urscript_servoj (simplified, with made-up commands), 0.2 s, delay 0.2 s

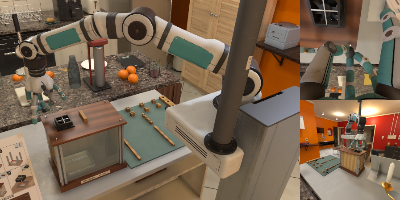R joints -46 62 50 0 67 8, 560 524 312, 0 0 -100, 79 61 0, 15, tips 0 -16 146, 90 -29 145, 9 13 146, -9 12 146, -90 -29 145. Torso joints 985. Base. Camera -428 679 935, 70 -47 -53, -54 -84 5
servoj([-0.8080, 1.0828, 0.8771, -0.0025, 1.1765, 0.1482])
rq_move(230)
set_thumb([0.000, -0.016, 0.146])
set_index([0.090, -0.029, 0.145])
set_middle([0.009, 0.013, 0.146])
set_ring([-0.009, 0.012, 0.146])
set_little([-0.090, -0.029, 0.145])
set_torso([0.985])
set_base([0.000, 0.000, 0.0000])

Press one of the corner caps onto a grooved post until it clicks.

servoj([-0.8086, 1.0966, 0.8797, -0.0024, 1.1599, 0.1486])
rq_move(255)
set_thumb([0.000, 0.013, 0.125])
set_index([0.089, -0.029, 0.145])
set_middle([-0.006, -0.010, 0.127])
set_ring([0.005, -0.009, 0.129])
set_little([-0.089, -0.029, 0.145])
set_base([0.000, 0.000, -0.0002])
